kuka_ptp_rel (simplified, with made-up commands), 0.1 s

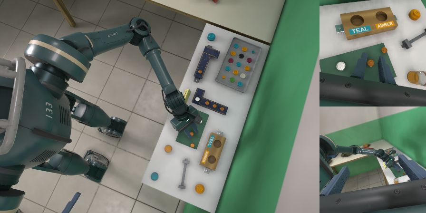R joints 20 24 14 133 -72 85 -22, 337 -130 1173, 13 99 -8, 99 -13 -3, 110. L joints 40 53 -59 102 -131 46 19, 537 214 845, 57 -32 -76, -48 -88 0, 26. Torso joints 408. Base. Camera 448 52 1847, -8 21 -97, 92 38 0

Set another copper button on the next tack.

L: PTP_REL {A1 -0.08, A2 -0.03, A3 -0.03, A4 -0.08, A5 -0.07, A6 -0.11, A7 -0.01}
